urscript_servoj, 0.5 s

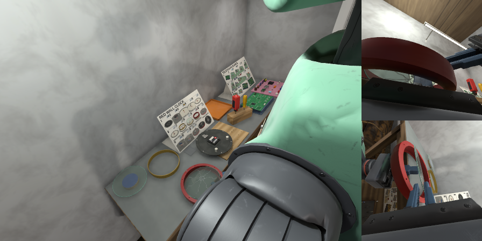R joints 11 65 -86 125 -91 -38 40, 356 -161 70, 70 67 -23, 29 3 96, 13. L joints 0 12 -66 76 26 95 137, 384 -90 42, 46 -13 88, -27 -96 0, 0. Torso joints 895. Base. Camera 68 314 888, 61 -52 -60, -72 -67 -16
servoj([0.1911, 1.1366, -1.5095, 2.1860, -1.5832, -0.6575, 0.7044]) # right
rq_move(225) # right
servoj([0.0064, 0.2146, -1.1542, 1.3195, 0.4607, 1.6620, 2.3879]) # left
rq_move(255) # left
set_torso([0.895])
set_base([0.000, 0.000, 0.0000])

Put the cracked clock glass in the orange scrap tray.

servoj([0.2016, 1.1097, -1.4965, 2.1756, -1.5338, -0.6386, 0.6607]) # right
set_base([0.000, 0.000, -0.0002])
